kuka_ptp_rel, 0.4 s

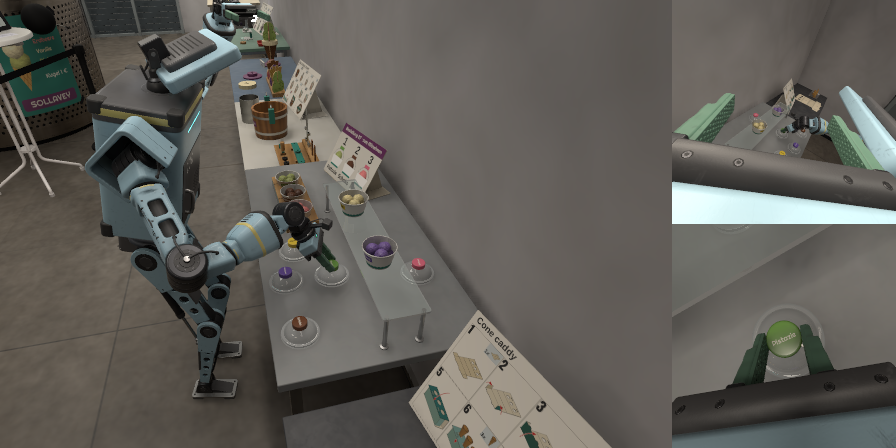R joints 52 53 -49 109 -144 75 52, 533 -325 80, 55 -7 -83, -11 -99 1, 38. L joints 59 87 16 112 -41 62 -3, 300 329 652, 56 -82 -8, -82 -57 10, 110. Torso joints 496. Base. Camera 491 -1305 915, 5 82 -58, 100 -6 0

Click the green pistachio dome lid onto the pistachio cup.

R: PTP_REL {A1 1.65, A2 -3.65, A3 -2.01, A4 11.33, A5 0.26, A6 7.42, A7 0.36}
R: GRIP(30.4)
L: PTP_REL {A1 -0.01, A2 0.06, A3 -0.08, A4 -0.01, A5 0.06, A6 -0.07, A7 -0.07}
